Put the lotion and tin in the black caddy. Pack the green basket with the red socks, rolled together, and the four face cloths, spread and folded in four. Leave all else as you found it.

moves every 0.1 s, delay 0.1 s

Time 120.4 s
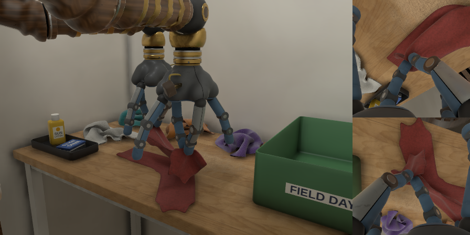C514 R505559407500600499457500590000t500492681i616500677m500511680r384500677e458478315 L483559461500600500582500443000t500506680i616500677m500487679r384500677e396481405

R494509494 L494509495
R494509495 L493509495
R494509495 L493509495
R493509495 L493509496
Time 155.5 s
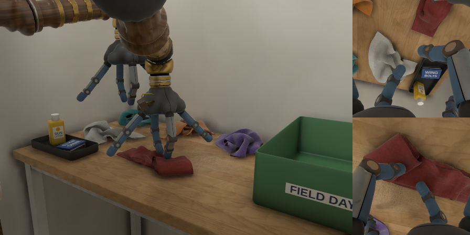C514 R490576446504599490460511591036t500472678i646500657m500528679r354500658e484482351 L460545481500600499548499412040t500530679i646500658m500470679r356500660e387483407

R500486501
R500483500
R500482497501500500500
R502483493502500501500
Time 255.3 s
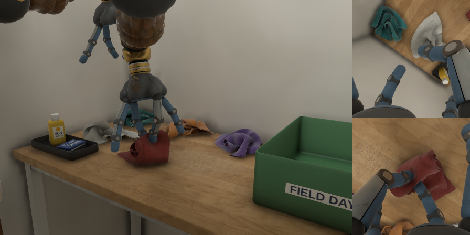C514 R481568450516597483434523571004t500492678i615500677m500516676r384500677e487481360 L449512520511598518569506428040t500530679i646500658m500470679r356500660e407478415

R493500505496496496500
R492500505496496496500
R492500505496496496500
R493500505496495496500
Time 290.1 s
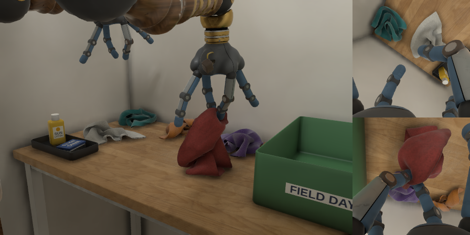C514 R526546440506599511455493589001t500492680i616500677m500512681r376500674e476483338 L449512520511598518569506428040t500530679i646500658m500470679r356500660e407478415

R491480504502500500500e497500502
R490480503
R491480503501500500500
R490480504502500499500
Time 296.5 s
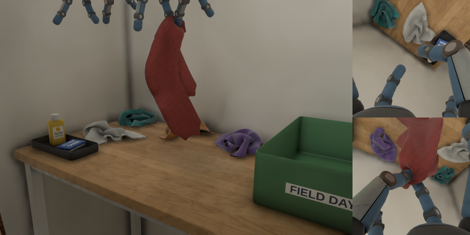C514 R498487463508598519442489581001t500492680i616500677m500512681r376500674e484447350 L437483501510598519570507429040t500530679i646500658m500470679r356500660e372448407

R484501514501496499500 L488505480
R484501514500496500500 L489506480e470495498
R485501515500496500500 L489505480e470495498
R484501515500496500500 L488505480e473494496
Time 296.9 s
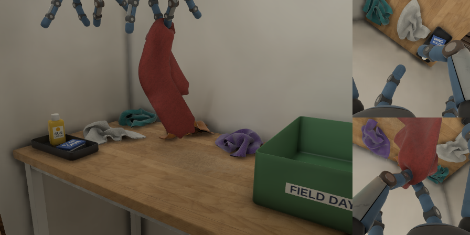C514 R491488470508598519438490577001t500492680i616500677m500512681r376500674e488446356 L432486492510598519570506429040t500530679i646500658m500470679r356500660e356446406

R484501515500496500500 L488505480e475493495
R484501515500496500500 L489505479e476493494
R485501514500496499500 L489505479e477493494
R485500514501496499500 L489506479e478492494
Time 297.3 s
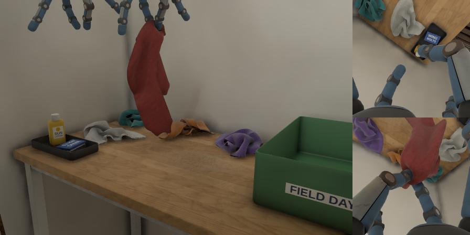C514 R484489477508598519433491574001t500492680i616500677m500512681r376500674e492444364 L427488485510598519570506429040t500530679i646500658m500470679r356500660e343442403

R485500515501496500500 L489505480e479491493
R486501513500496500500 L489504481e481492494
R488500511500497500500 L491504483e484493494
R490500509501497500500 L494503486499500500500e489495496
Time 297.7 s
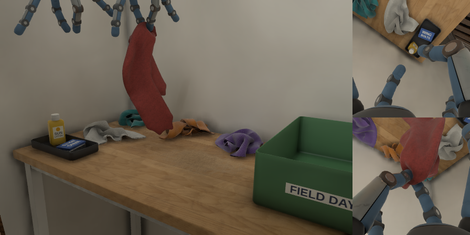C514 R476490485508598519429493570001t500492680i616500677m500512681r376500674e495442372 L421491475510598519570506429040t500530679i646500658m500470679r356500660e332438400

R494500506 L496502490
R497500502 L498501494
R500499499
hold
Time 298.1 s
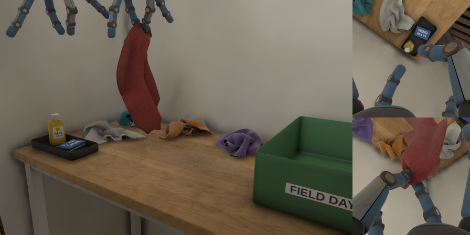C514 R473490488508598520427492568001t500492680i616500677m499512681r376500674e495441375 L419493471510598518570506429040t500530679i646500658m500470679r356500660e328436398

hold
hold
hold
R501499498 L501499498
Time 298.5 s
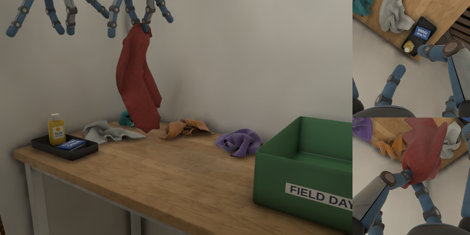C514 R473490488508598520427492568001t500492680i616500677m499512681r376500674e495441375 L419493471510598518570505429040t500530679i646500658m500470679r356500660e328436398

L502499498
hold
hold
hold
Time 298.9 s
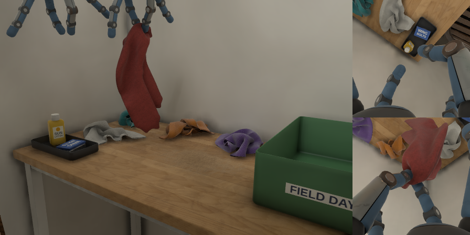C514 R473490488508598520427492568001t500492680i616500677m499512681r376500674e495441375 L420493471510598518570505429040t500530679i646500658m500470679r356500660e328436398

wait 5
R502501495499500500500
R503504492
R503507490
R504510487
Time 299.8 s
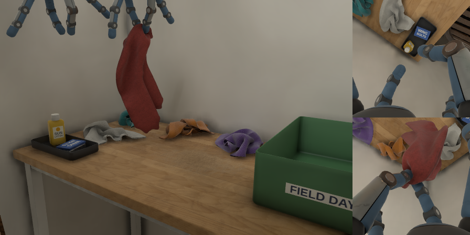C514 R474491487508598519427493568001t500492680i616500677m499512681r376500674e495441374 L420493471510598518570505429040t500530679i646500658m500470679r356500660e328436398

R504512485499499501500
R505513484
R506513484499500500500
R505513484
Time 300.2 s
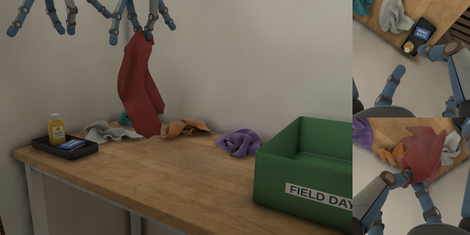C514 R476497481507598518426493567001t500492680i616500677m499512681r376500674e493443367 L420492471511598518570505429040t500530679i646500658m500470679r356500660e328436398

R505513484499500500500
R505514484
R506514484499500500500
R506514483498501500500
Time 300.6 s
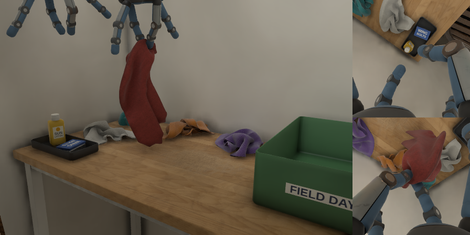C514 R478503475507598517426493567001t500492680i616500677m499512681r376500674e489445360 L420493471511598518570505429040t500530679i646500658m500470679r356500660e329436398

R505513484
R505513484499500500500
R506514484499500501500
R506514484
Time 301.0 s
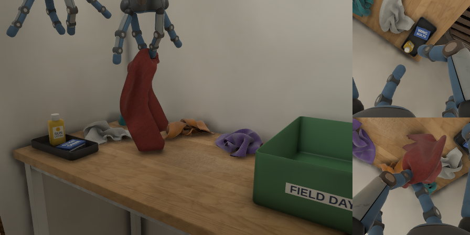C514 R480509468506599515427495568001t500492680i616500677m499512681r376500674e486447354 L420493471511598518570505429040t500530679i646500658m500470679r356500660e329436398

R505514483499500500500
R505513484499500500500
R505513484499500500500
R505514484499500500500
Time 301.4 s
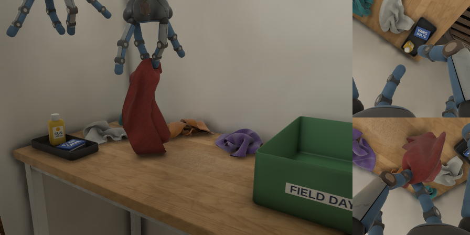C514 R483516461505599513427495568001t500492680i616500677m499512681r376500674e481448348 L420492471511598518570505429040t500530679i646500658m500470679r356500660e329436398

R505514484499500500500
R506514484499500500500
R506514484499500500500
R505514484499500500500
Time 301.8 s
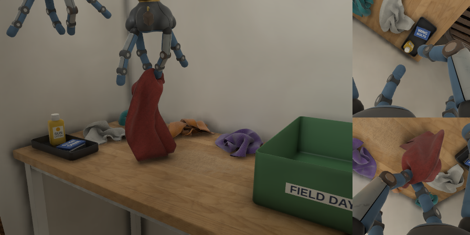C514 R485523455505599512427496568001t500492680i616500677m499512681r376500674e477448342 L420493471511598518570505429040t500530679i646500658m500470679r356500660e329436398

R505513484499500500500
R505513484499500500500
R505514483499500501500
R506514483
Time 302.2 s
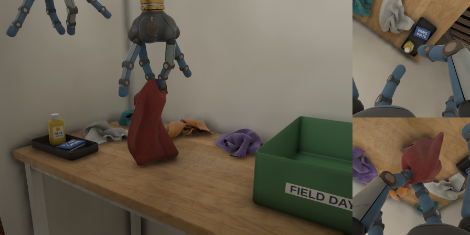C514 R487529448504599510427496568001t500492680i616500677m499512681r376500674e474448338 L420493471511598518570505429040t500530679i646500658m500470679r356500660e329436399

R505514484499500500500
R506513484498500500500
R505512485
R504511487499500500500
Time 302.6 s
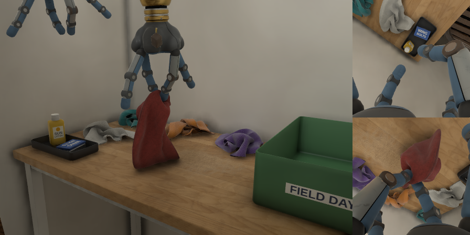C514 R489536441503600508427497568001t500492680i616500677m499512681r376500674e471448334 L420492471511598518570505429040t500530679i646500658m500470679r356500660e329436399

R503509490
R502506493
R501502495
R501500497
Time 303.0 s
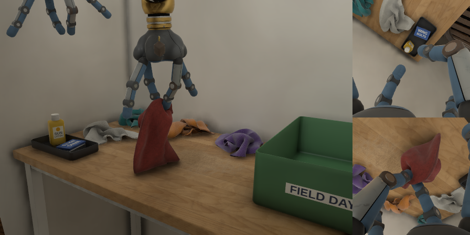C514 R491540437503600507427498568001t500492680i616500677m499512681r376500674e469447332 L420493471510598518570505429040t500530679i646500658m500470679r356500660e329436399

hold
hold
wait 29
R501502496
R502505494
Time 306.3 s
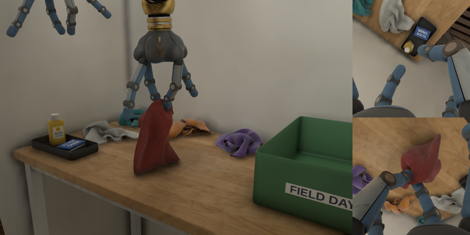C514 R491540437503600507427498568001t500492680i616500677m499512681r376500674e469447332 L420493471510598518570505429040t500530679i646500658m500470679r356500660e329436399

R503508491499501501500
R504509489
R505511487
R505513486499500500500e493499497
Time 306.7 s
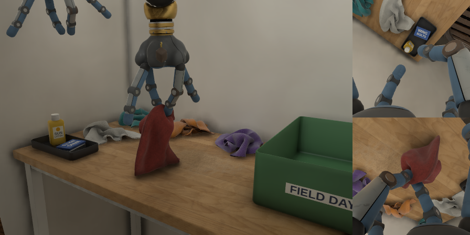C514 R492543434502600506427498569001t500492680i616500677m499512681r376500674e468447331 L420493471511598518570505429040t500530679i646500658m500470679r356500660e329436399

R505514485
R505513485499501500500
R504513485499501500500
R505513486499501501500
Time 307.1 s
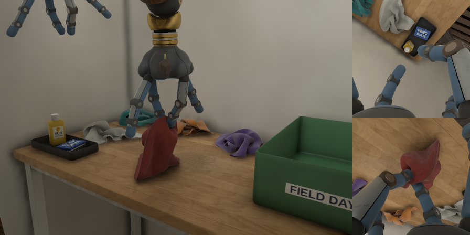C514 R494550428502600504428499569001t500492680i616500677m499512681r376500674e465447329 L420492471510598518570505429040t500530679i646500658m500470679r356500660e329436399

R505513486
R505514485499500500500
R505514485499500500500
R505513486499501500500
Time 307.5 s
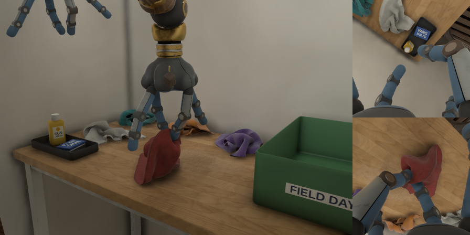C514 R496556422501600503428499570001t500492680i616500677m499512681r376500674e464446328 L420493471510598518570505429040t500530679i646500658m500470679r356500660e329436399

R505513485499501500500
R505513486499501500500
R504513486
R505513486
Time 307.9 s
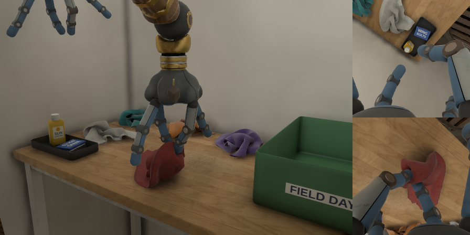C514 R498562416501600501429500570001t500492680i616500677m500512681r376500674e464446327 L420492471510598518570505429040t500530679i646500658m500470679r356500660e329436399

R505514485
R505514486499500500500
R505513486
R505513486500500500500
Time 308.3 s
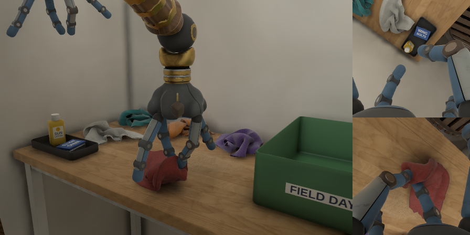C514 R500569410501600500429500571001t500492680i616500677m500512681r376500674e464446327 L420492471510598518570505429040t500530679i646500658m500470679r356500660e329436399

R505514486
R505514486
R505512487
R504510489
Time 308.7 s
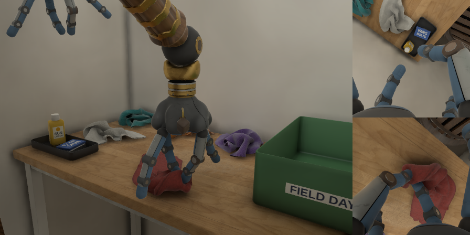C514 R503575404500600500429500571001t500492680i616500677m500512681r376500674e464446327 L420492471510598518570505429040t500530679i646500658m500470679r356500660e329436399

R503508491
R502506493
R501503496
hold
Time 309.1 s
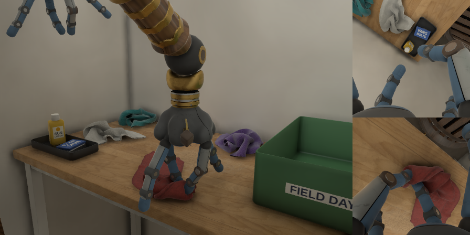C514 R504579400501600500429500571001t500492680i616500677m499512681r376500674e464446327 L420492471510598518570505429040t500530679i646500658m500470679r356500660e329436399

hold
hold
hold
R500500499
hold
hold
R500500499
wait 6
Rt500519486i505500498m501470478r490500493
Rt500500495i518500490m501492491r483500488
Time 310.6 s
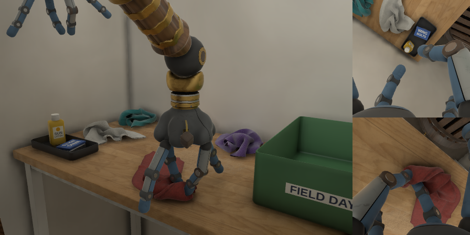C514 R504579400501600500429500571001t500492680i616500677m499512681r376500674e465446327 L420493471510598518570505429040t500530679i646500658m500470679r356500660e329436399

Rt500485499i527500483m500513498r485500489
Rt500483501i521500486m500516499r483500486
Rt500482501i514500490m501519502r490500492
Rt500492500m500509501
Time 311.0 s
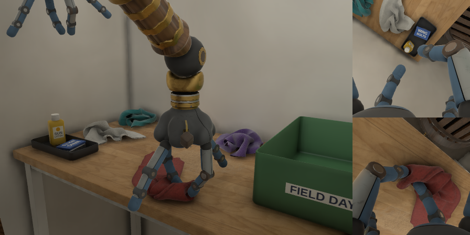C514 R504580400501600500429500571027t500476679i642500661m500523678r358500661e465446327 L420492471510598518570505429040t500530679i646500658m500470679r356500660e329436399

Rt500498500m500502501
Rt500501500
hold
Rt500501500
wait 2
R500494499
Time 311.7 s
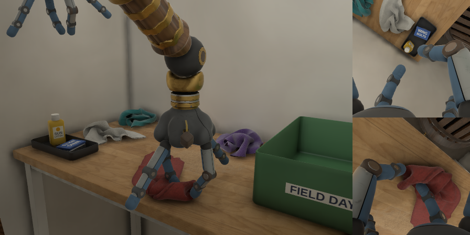C514 R504580400501600500429500571035t500473679i646500658m500527679r354500658e465446327 L420492471510598518570505429040t500530679i646500658m500470679r356500660e329436399

R501487498
R501481497
R500476498e495497487
R499472502500501500500
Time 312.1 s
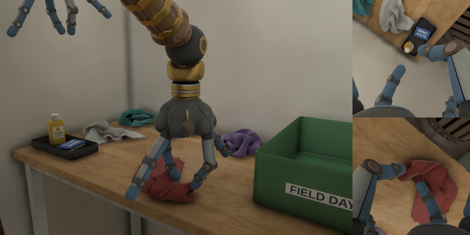C514 R504573400501600500429500571035t500473679i646500658m500527679r354500658e462446324 L420493471510598518570505429040t500530679i646500658m500470679r356500660e329436399

R498471505
R496471508500502500500
R495470512500502500500
R495470513500502501500
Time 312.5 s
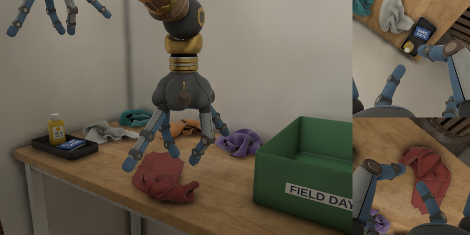C514 R503560403501600501431500572035t500473679i646500658m500527679r354500658e459444319 L420492471510598518570505429040t500530679i646500658m500470679r356500660e329436399

R495471513500502501500
R495473512500502500500
R496476510500502500500
R496482508
